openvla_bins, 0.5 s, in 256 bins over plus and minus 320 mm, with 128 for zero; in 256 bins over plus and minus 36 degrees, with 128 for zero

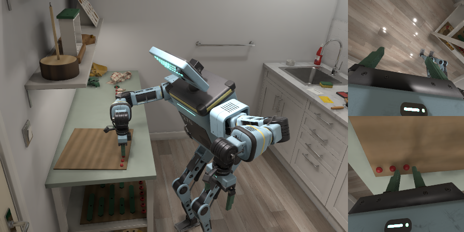R -280 196 1603, -4 88 47, -17 -47 87, 32. L 163 300 1081, -4 88 47, -55 -41 73, 110. Base. Camera 977, 4 -88 -47

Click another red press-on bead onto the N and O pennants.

128 136 133 128 128 128 75 128 128 128 128 128 128 255 128 128 128
